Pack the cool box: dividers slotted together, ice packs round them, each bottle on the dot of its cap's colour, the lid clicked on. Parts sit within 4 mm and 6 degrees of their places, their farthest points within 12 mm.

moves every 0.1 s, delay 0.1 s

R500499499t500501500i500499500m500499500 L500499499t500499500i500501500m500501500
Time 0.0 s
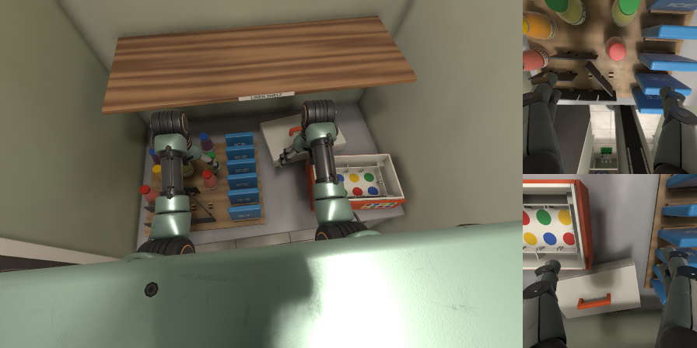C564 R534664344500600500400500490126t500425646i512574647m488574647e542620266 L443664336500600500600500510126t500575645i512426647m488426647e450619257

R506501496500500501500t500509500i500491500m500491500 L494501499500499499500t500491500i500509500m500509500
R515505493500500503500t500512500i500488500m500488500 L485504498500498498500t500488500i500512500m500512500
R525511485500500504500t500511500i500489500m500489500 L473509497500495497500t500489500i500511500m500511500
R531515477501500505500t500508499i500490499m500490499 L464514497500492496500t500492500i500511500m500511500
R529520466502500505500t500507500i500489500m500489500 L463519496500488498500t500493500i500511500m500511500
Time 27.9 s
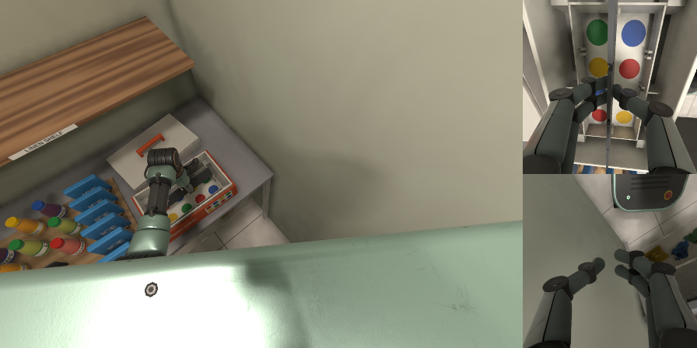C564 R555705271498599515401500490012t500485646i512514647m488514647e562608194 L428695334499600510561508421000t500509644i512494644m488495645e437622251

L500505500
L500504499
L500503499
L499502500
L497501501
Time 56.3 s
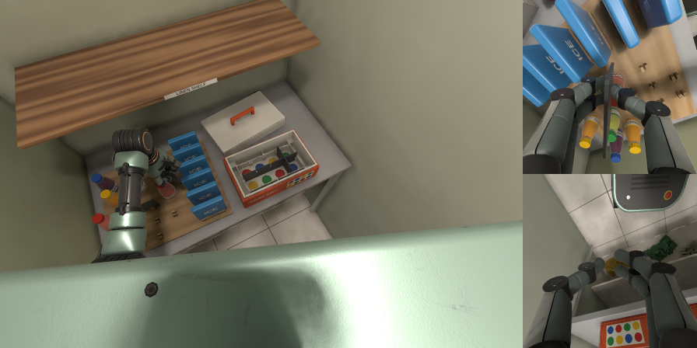C564 R555705271498599515401500490012t500485646i512514647m488514647e562608191 L419672333501600508482508402000t500507644i512493646m488493646e428622251

B492497414
B492497415
B492497417
B492497419
B493497425
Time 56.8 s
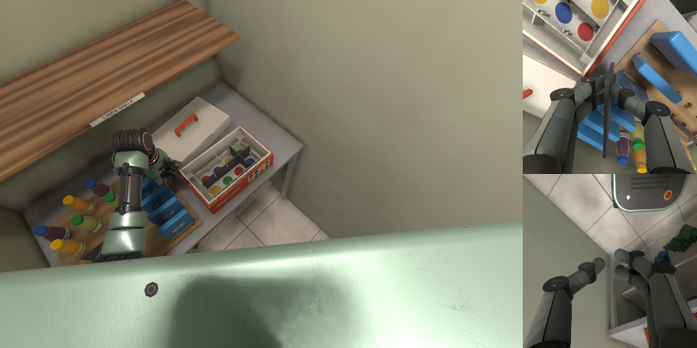C564 R555705271498599515401500490012t500485646i512514647m488514647e562608192 L419672333501600508482508402000t500507644i512493646m488493646e428622251

B493497429
B494497437
Lt500471481i500526485m500525486 B494498444
B495498450
B496498460
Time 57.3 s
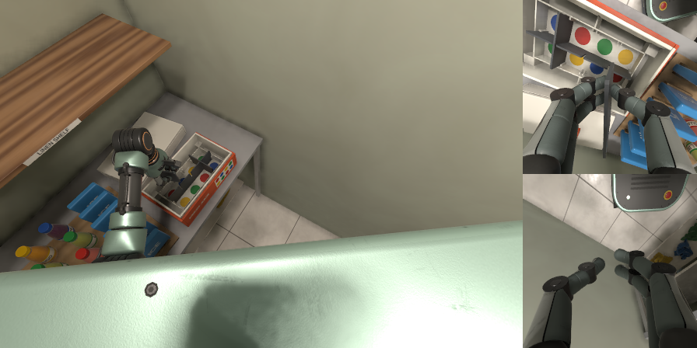C564 R555705271498599515401500490012t500485646i512514647m488514647e562608192 L419672333500600508482508402000t500507644i512493646m488493646e427622251

B497499469
B498499479
B499500489
hold
hold
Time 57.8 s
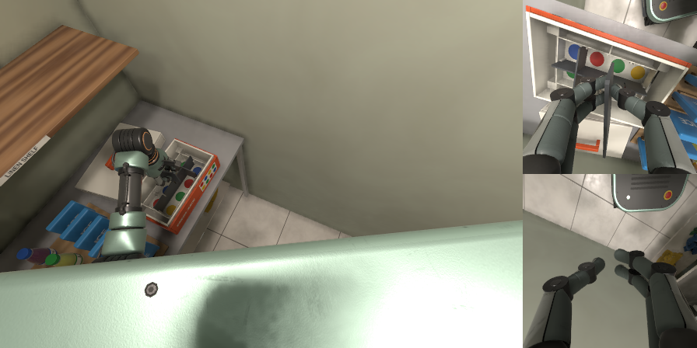C564 R555705271498599515401500490012t500485646i512514647m488514647e562608194 L419672333501600508482508402000t500507644i512493646m488493646e426622250

hold
hold
hold
L500507501501504500500
L499516504502508500500
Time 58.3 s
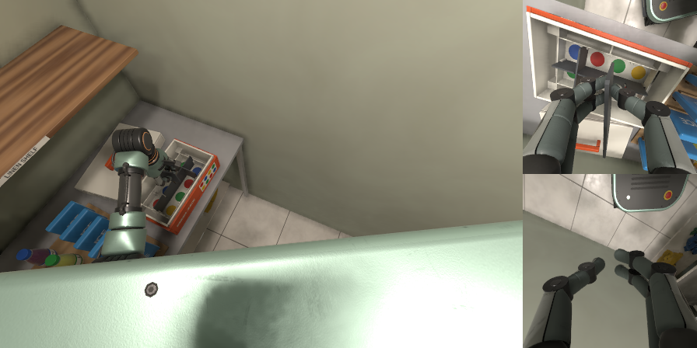C564 R555704271498599515401500490012t500485646i512514647m488514647e563608194 L419672333501600508481508402000t500507644i512493646m488493646e426622250

L497527507502512499500
L497533509502514499500
L497533509502513500500
L499527508501511500500
L500515505
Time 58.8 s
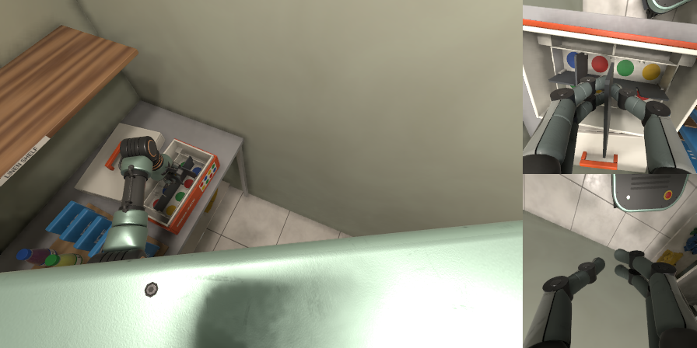C564 R555704271498599515401500490012t500485646i512514647m488514647e563608194 L417687338504599511461511409000t500507644i512493646m488493646e426620254

hold
L500499499501500500500
L500498498
hold
hold
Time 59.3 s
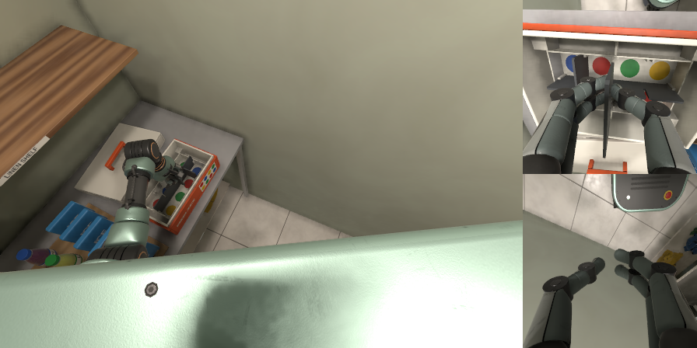C564 R555705271498599515401500490012t500485646i512514647m488514647e563608194 L417690338504599511458512410000t500507644i512493646m488493646e426620254

L500501500499500500500
L500503500498500499500
L501509500
L500514499
L501516499
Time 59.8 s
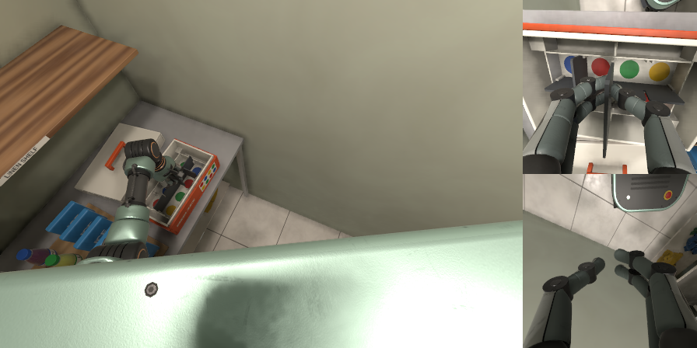C564 R555705271498599515401500490012t500485646i512514647m488514647e563608194 L417693339505599509458510410000t500507644i512493646m488493646e426620256

L500514499
L501508499
hold
hold
hold
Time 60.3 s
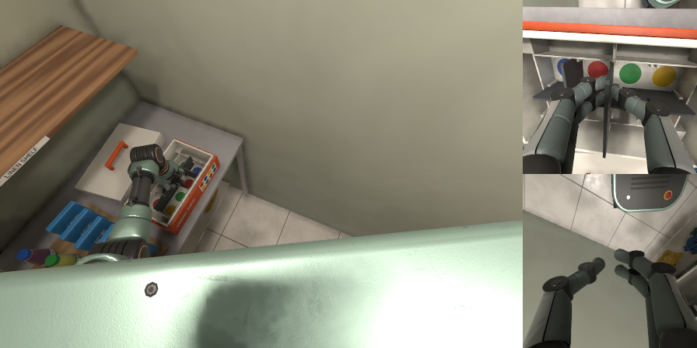C564 R555705271498599515401500490012t500485646i512514647m488514647e563608194 L417698339505599509458511410000t500507644i512493646m488493646e427619257

hold
L500499499
L500501499500500501500
L500504499
L501505499
L500505499
L500504500t500472482i500526484m500525485
